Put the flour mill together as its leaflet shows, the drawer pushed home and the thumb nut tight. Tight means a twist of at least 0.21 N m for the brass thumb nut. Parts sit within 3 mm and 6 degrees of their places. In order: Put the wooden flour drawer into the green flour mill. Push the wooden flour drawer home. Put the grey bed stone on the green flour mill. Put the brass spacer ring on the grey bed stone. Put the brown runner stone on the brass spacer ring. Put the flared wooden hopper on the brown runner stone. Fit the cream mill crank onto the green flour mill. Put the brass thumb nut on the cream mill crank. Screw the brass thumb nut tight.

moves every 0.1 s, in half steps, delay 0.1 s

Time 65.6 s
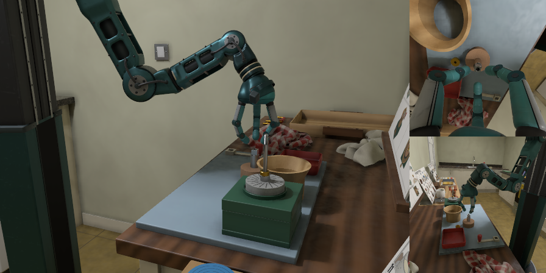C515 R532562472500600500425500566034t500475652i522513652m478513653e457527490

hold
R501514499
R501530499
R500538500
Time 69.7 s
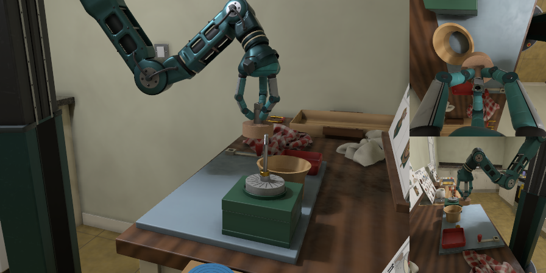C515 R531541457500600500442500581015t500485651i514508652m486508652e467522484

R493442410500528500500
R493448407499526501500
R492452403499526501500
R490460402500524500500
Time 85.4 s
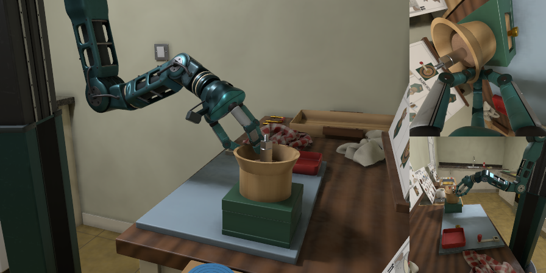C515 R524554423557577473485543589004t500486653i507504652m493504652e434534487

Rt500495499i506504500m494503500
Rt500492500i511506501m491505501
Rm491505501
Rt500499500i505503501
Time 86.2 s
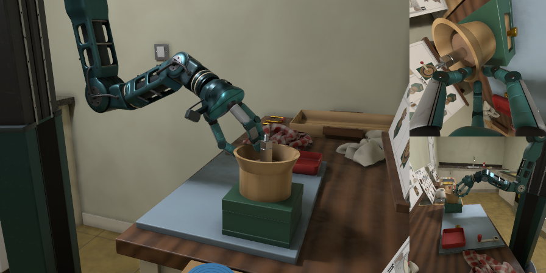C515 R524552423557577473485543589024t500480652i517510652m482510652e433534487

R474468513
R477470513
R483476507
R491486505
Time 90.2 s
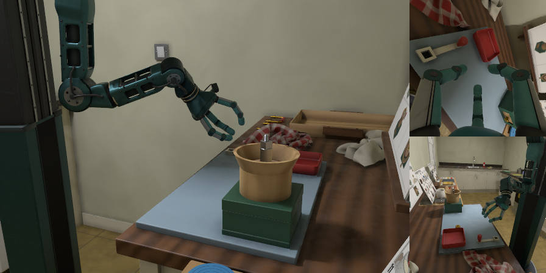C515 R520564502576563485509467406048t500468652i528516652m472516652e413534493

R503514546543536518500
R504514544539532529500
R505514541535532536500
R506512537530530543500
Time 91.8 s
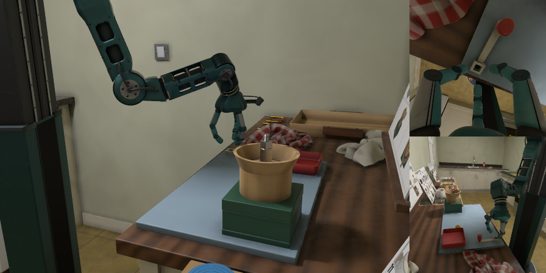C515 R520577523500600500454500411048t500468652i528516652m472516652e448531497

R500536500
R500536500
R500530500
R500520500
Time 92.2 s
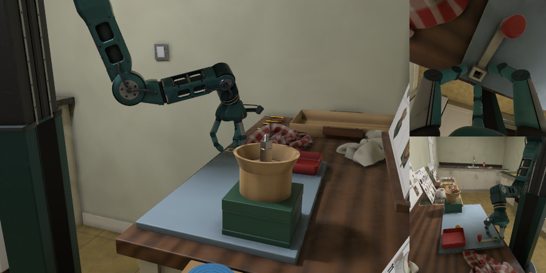C515 R520584523500600500454500411048t500468652i528516652m472516652e447531497

R500510500
hold
Rt500502500i498499500m502499500
Rt500505500i496498500m503498500
hold
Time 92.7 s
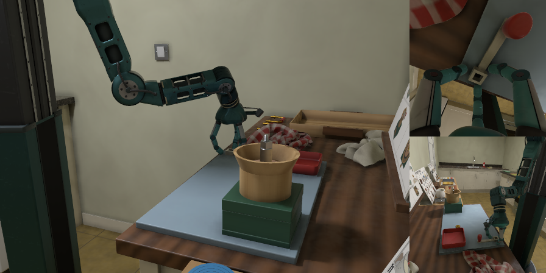C515 R520586523500600500454500411046t500469652i528516652m473516652e447531497

Rt500505500i496498500m503498500
Rt500505500i496498500m503498500
Rt500505500m503498500
Rt500505500i496498500m503498500
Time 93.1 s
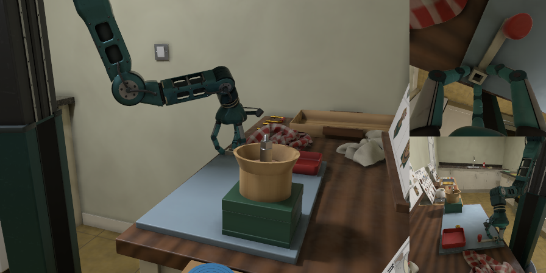C515 R520586523500600500454500411036t500475652i524514652m476514652e447531497

Rt500505500i496498500m503498500
Rt500505500i496498500m503498500
Rt500499500i496497500m499500500
Ri495497500
hold
Ri494497499
Rt500501500i494496499
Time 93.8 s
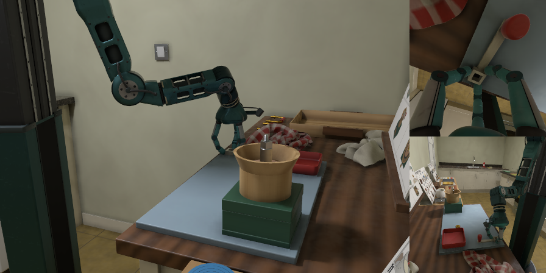C515 R520586523501600500454500411033t500477653i520512653m477514653e447531497

Rt500502499i497498498m501499499
Rt500512495i485491492m515491494
Rt500523489i472484483m527484485
Rt500528484i465480474m534480477
hold
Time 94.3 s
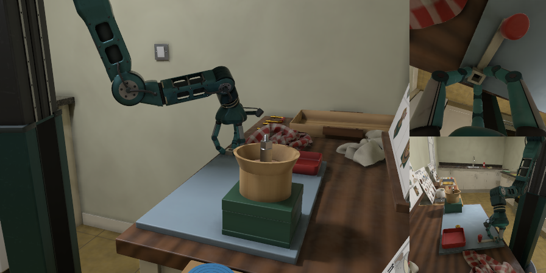C515 R520586523500600500454500411028t500479652i518511652m479512652e447531497

hold
R499490501i466480475
R500476497
R503456482500502500500
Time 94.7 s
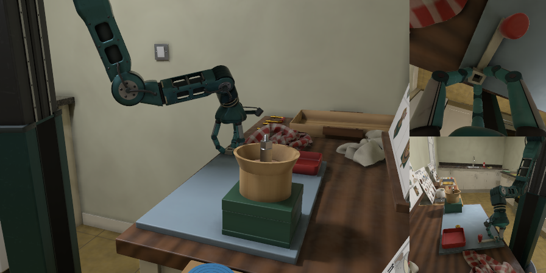C515 R520585523500600500454500411026t500480651i519511652m480512651e447531497

R504444462500504500500
R502440436500508500500
R505442415500510500500
R506444404500512500500
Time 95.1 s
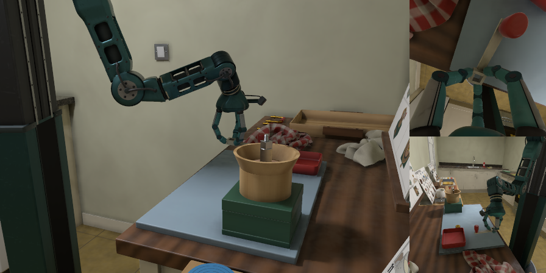C515 R520573513500600500450500413026t500481651i519511652m480512651e447531495

R506448401500514500500t500524487m532482479
R507450403500516500500
R507450403499518501500
R506452401497518500500m532483478
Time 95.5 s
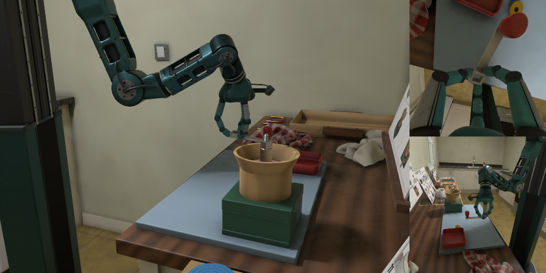C515 R522563492500600501441501419026t500481651i519511652m480512651e450530489

R506454401497518500500
R505454400499520501500m532483478
R505454400499520501500m532483479
R506456401500520500500m532483478
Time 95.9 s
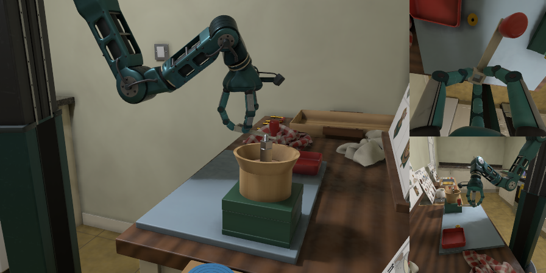C515 R523553471500600500430500428026t500481651i519511652m480512651e456527481

R507458400499520499500m532483478
R506458398497518500500m532483478
R506458398497518500500m532484478
R505460397500518500500i465480474m532484478
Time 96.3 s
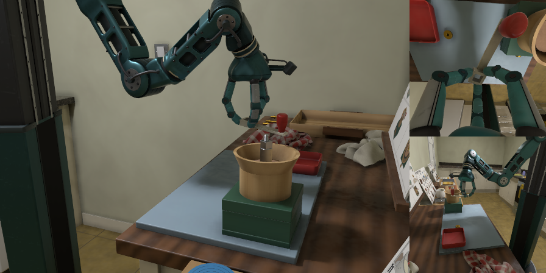C515 R525544449500600500421500439026t500481651i519511652m480512651e462522470

R505462397500518500500m533484478
R506464396497516500500m533484479
R506468396497514500500m533484479
R506476398499512499500m533484479
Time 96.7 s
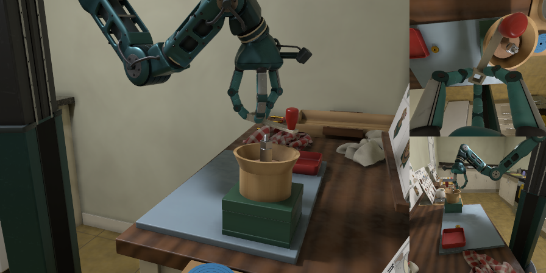C515 R526536427500600500414500449026t500481651i519511652m480512651e467513457

R504486405499512499500m533484479
R504504429m533484478
R503516458497504500500m533484478
R501514483m533485478
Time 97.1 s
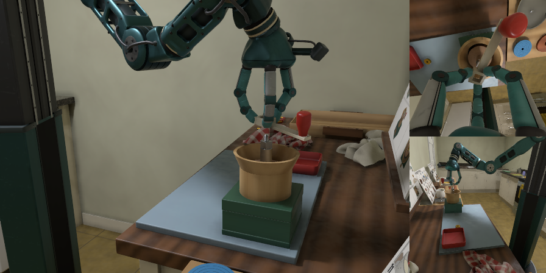C515 R527535410500600501411500455026t500481651i519511652m480512651e469503446

Rm533485479
Rm533485478
Rm533485478
R499500501499500499500m533485478
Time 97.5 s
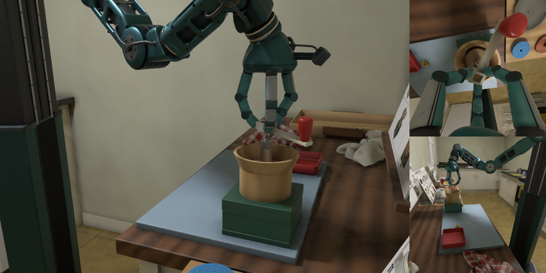C515 R527536408500600500410500455026t500481651i519511652m480512651e469503445

R499504501496500496500m533485478
R496506501495500491500m533485478
R494510502490500485500i465481473m533485478
R494514502486500481500i465481473m533485478
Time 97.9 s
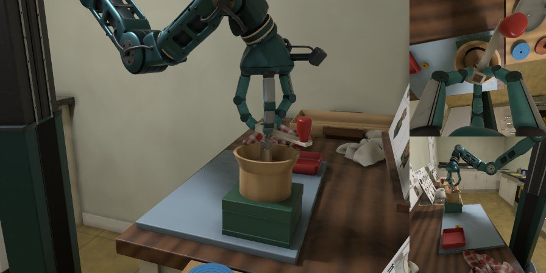C515 R527537408504600497410503455026t500481651i519511652m480512651e467505446

R493514504486500481500i465481473m533486478
R493512504488500484500i465481473m533486478
R496512501492500488500i464481473m533486478
R497512500496500493500t501523488m533486479
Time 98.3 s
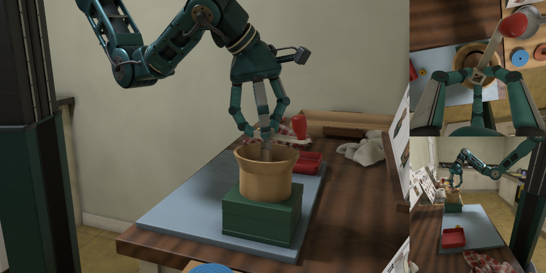C515 R526540409517598488411510455026t500481651i519511652m480512651e461513451

R500508500t501523488m533486479
R500506500499500499500t501523488i464481473m533486479
R504502499t501523488i464481473m534486479
R507500499t501523488i464481473m533486479
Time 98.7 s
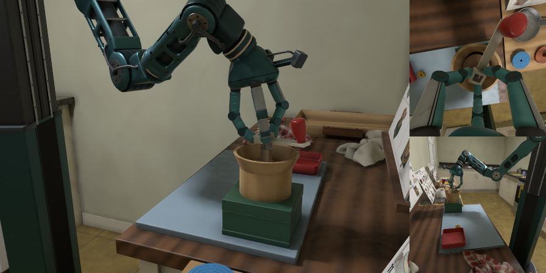C515 R526542408520597486412512455026t500481651i519511652m480512651e459516453

R509500498t501523488i464481473m534486479
R509500498t501523488i464481473m534486479
R507502499501500507500t501523488i464481473m534486479
R509502498502500514500t501523488i464481473m534486479
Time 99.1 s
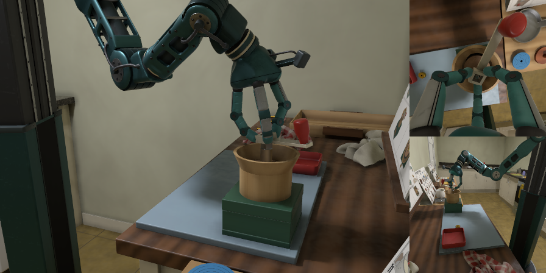C515 R527542408519597487411511455026t500481651i519511652m480512651e460515452

R509502498503500519500t501523488i464481473m534486479
R509500498504500520500t501523488i464481473m534486479
R509500498504500520500t501523488i464480473m534486479
R506500498503500519500t501523488i464481473m534486479
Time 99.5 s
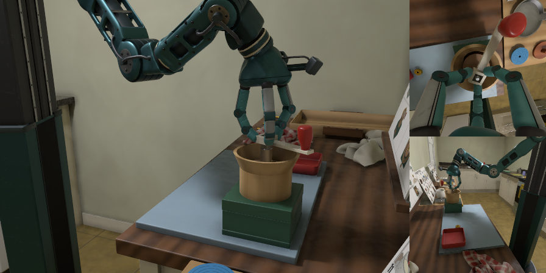C515 R528543408505599490411500455026t500481651i519511652m480512651e465510450

R503504500502500511500t501523488i464481473m534487479
R500506500t501523488i464481473m534487479
R497504500t501523488i464480473m534487479
Rt501523488i464480473m534487479
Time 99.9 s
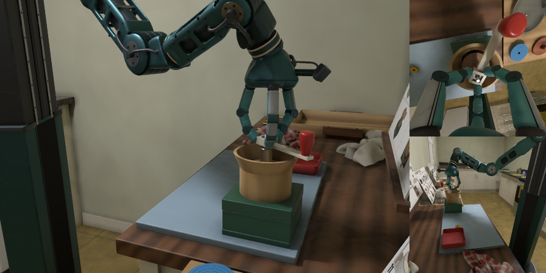C515 R528544408497600492411494455026t500481651i519511652m480512651e469506448

Rt501523488i464480472m534487479
Rt501522488i464480472m534487479
Rt501522488i464480472m534487479
R500500500499506499500t501522488i464480472m534487479
R500502500499514499500t501522488i464480472m534487479
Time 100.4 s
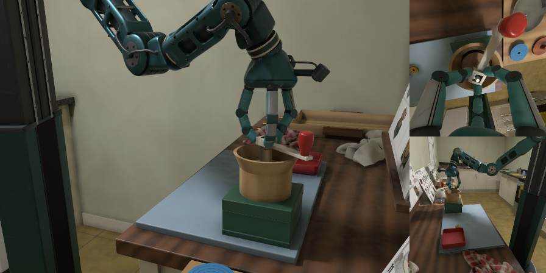C515 R528544408498600492411494455026t500481651i519511652m480512651e468506449

R500504500500524500500t501522488i464480472m534487479
R499504501500532500500t501522488i464480472m534487479
R499506501500536500500t501522488i464480472m534487479
R499506501500536500500t501522488i464480472m534487479
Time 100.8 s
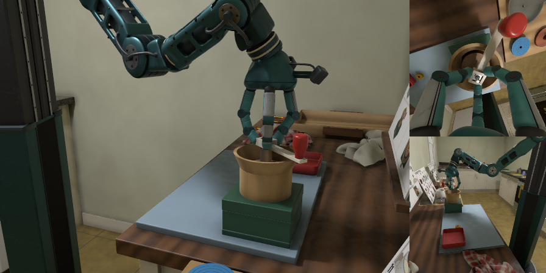C515 R528544408497600492405494470026t500481651i519511652m480512651e468508450

R500504500499536501500t501522489i464480472m534487479
R500502500497536500500t501522489i464480472m534487479
R500500500499536499500t501522489i464480472m534487479
R500500500500536500500t501522489i464480472m534488479
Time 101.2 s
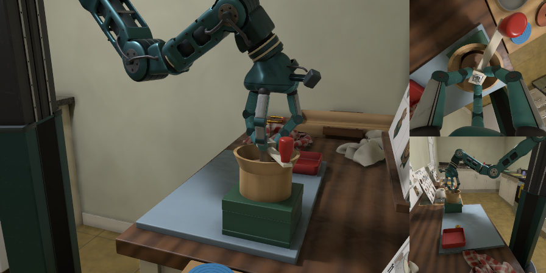C515 R528545408494600493400494497026t500481651i519511652m480512651e467510453

R500500500500536500500t501522488i464480472m534488479
R500500500500536500500t501522488i464480472m534488479
R499500501499536501500t501522489i464480472m534488479
R499502501499536501500t501517492i471484481m525489486
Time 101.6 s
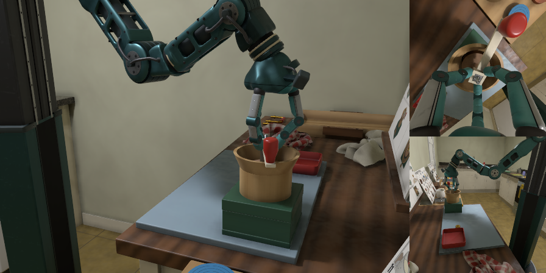C515 R527545408493600495403494523026t500481651i519511652m480512651e468511455

R499502501500528500500t500506497i489494495m510497496
R500500500500518500500t500499500i501500500m500500501
R500502500500510500500t500499500m499500500
Rt500498500i501501500m499501500
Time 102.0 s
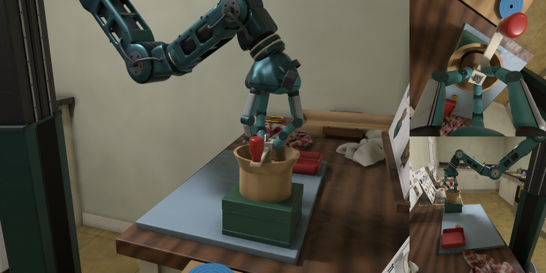C515 R527545408492600497410494543029t500479651i520511653m479512651e468511456

Rt500498500i501501500m499501500
Rt500494500i505503499m496503500
Rt500493500i506503499m495503500
R500490500t500494501
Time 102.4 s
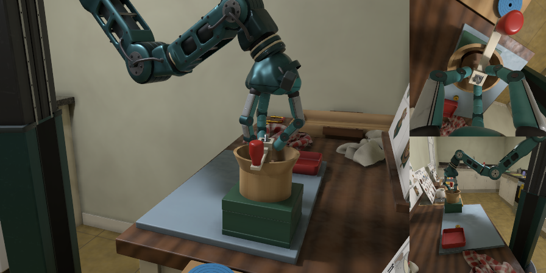C515 R527545408492600497410494544035t500476651i523513653m477514652e468512456

R500476500i502501500m499501501
R500462500
R500456500
R500466500
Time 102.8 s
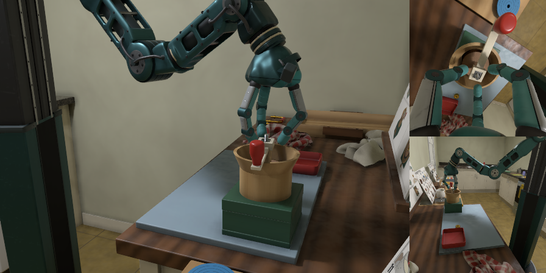C515 R527541408492600497410494544045t500470652i527515652m473516652e469510455

hold
hold
hold
R500492503498498494500m501500500
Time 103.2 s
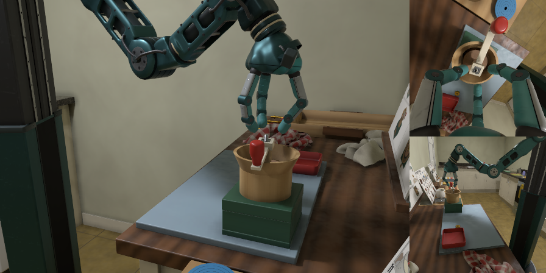C515 R527537408492600497410494544044t500470652i527515652m473515653e470509454

R502484509494498484500i499499500
R504486520492496475500
R508492533489494470500
R510500542486492467500
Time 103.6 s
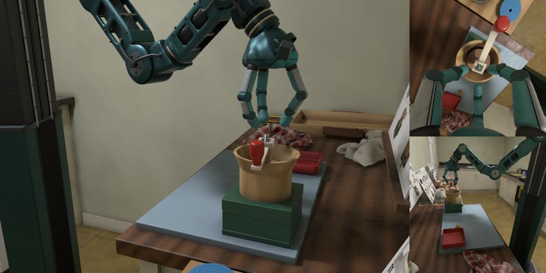C515 R528535410503600493410505543043t500470652i526515652m474515653e467513457

R511508546485492465500
R513516548485490465500
R514522549484490466500
R515526551484490466500
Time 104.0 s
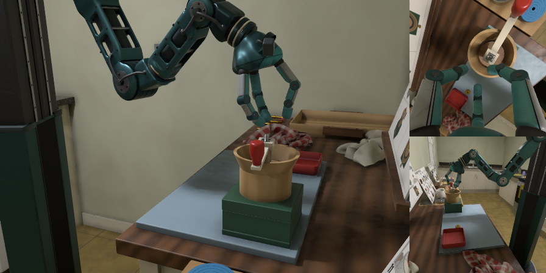C515 R531536419528595484412532535043t500470652i526515652m474515653e456524468

R517530555482488468500
R520536562479484470500
R524544572479482476500
R528550580481480488500
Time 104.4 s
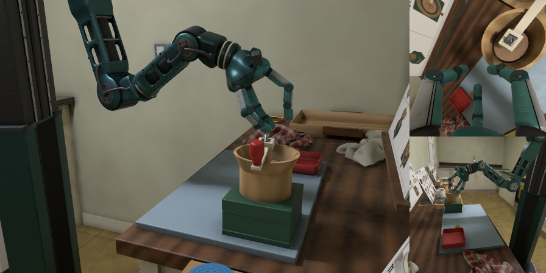C515 R536542431551583475420556521043t500470652i526515652m474515653e442532481

R530556585483480499500
R533558583491480514500
R532554576497480527500
R529544563504482534500
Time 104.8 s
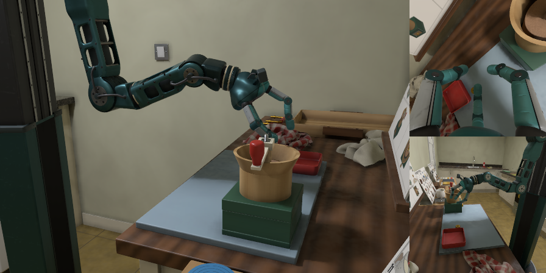C515 R542553448555579474419558503043t500470652i526515652m474515653e436533488

R524538554508486536500
R520534547512488535500
R519534542513490536500
R518532538513492536500
